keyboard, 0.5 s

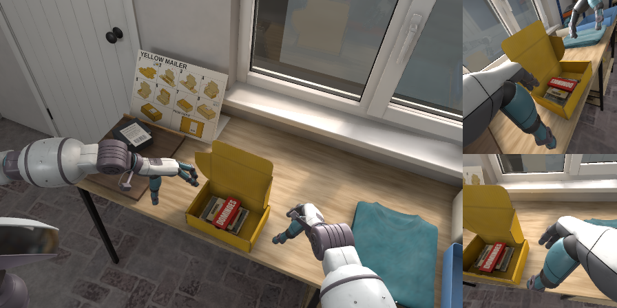R 192 958 564, -51 84 18, 52 13 84, 87, tips 21 4 153, 30 112 155, 5 112 155. L -156 984 710, 24 97 -4, -88 20 -44, 119, tips 21 16 151, 29 -128 154, 6 -128 155. Base. Camera 1895, 2 75 67, 100 -3 0

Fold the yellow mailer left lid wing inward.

R> a57 f28 s20 i12 q33 l23 z14 thumb 0 -5 0 index 0 5 0 middle 0 5 0 L> a29 r20 w51 k15 q20 l5 x15 thumb 0 -10 1 index 0 7 0 middle 0 6 0
